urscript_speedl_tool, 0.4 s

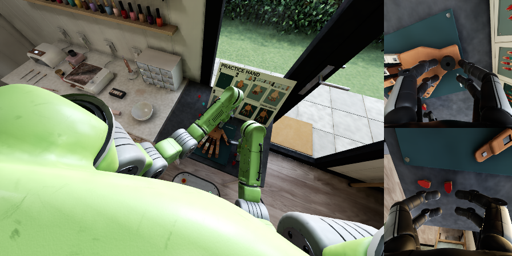R 278 727 191, 11 99 -12, 27 8 96, 25, tips 19 -21 130, 18 20 130, -18 20 131, -18 -20 130. L 181 708 384, 0 100 0, 66 0 75, 38, tips 19 27 147, 18 -27 147, -18 -26 147, -18 26 147. Base. Camera 760, 0 90 44, 100 0 0

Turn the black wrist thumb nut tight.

speedl(in_tool([0.000, 0.000, 0.000, 0.00, 0.00, 0.00]), a=5) # right
rq_move(205) # right
set_thumb([0.000, 0.000, 0.000]) # right
set_index([0.000, 0.000, 0.000]) # right
set_middle([0.000, 0.000, 0.000]) # right
set_ring([0.000, 0.000, 0.000]) # right
speedl(in_tool([0.016, 0.036, 0.001, 0.01, 0.00, -2.20]), a=5) # left
rq_move(178) # left
set_thumb([0.000, 0.000, 0.000]) # left
set_index([0.000, 0.000, 0.000]) # left
set_middle([0.000, 0.000, 0.000]) # left
set_ring([0.000, 0.000, 0.000]) # left
set_base([0.000, 0.000, 0.000])
